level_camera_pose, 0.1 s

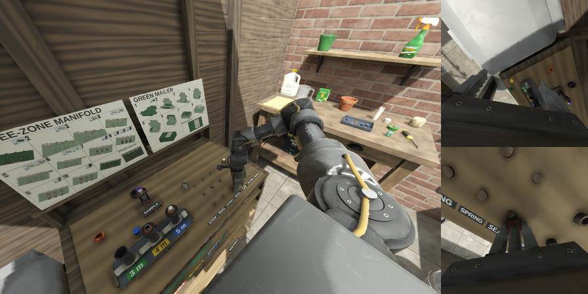R 79 658 473, 0 100 0, -11 0 99, 29. L -522 347 -21, 0 100 0, -7 0 100, 110. Base. Camera 693, 0 64 77, 100 0 0
R520665368500600500489500599029 L370587245500600500493500600110 B500500500

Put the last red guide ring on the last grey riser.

R520665368500600500489500599044
